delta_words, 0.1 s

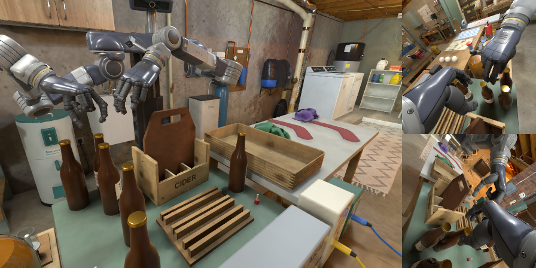R -309 179 543, 28 96 -5, 94 -26 22, 43, tips 15 18 125, 24 76 126, 7 76 125, -10 40 66, -22 39 60. L -205 140 556, -28 96 -2, 23 9 97, 44, tips 15 -17 124, 24 -76 125, 6 -76 125, -10 -40 66, -21 -39 59. Base. Camera 463, 1 36 93, 100 -3 0

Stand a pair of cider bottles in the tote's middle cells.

R left 18 down 3 near 5 tipnear 7 ccw 6 tipright 1 open 1t500500500i500500500m500500500r500500500l500500500 L left 26 down 21 near 23 tipnear 1 cw 8 tipright 4 open 1t500500500i500500500m500500500r500500500l500500499 B500500500
